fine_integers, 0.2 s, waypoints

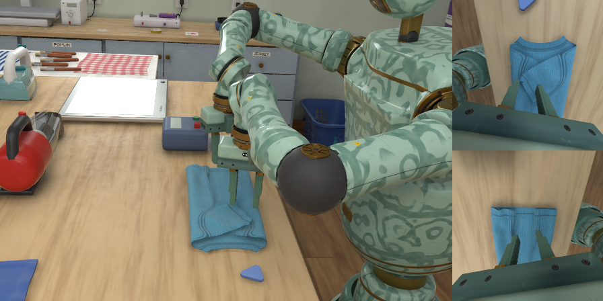R 425 -121 939, 0 -1 -100, -97 -25 0, 34. L 405 86 942, 0 -1 -100, 97 -25 0, 34. Base. Camera 564 976 1433, -12 -91 -40, -99 10 6
42457,-12113,93899,24835,-19171,51,3353,40514,8587,94162,24834,19154,-86,3400,0,0,0

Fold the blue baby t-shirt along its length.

41939,-9761,94387,26208,-17195,8,3353,41354,9097,94661,26156,17165,-3,3400,21,23,0
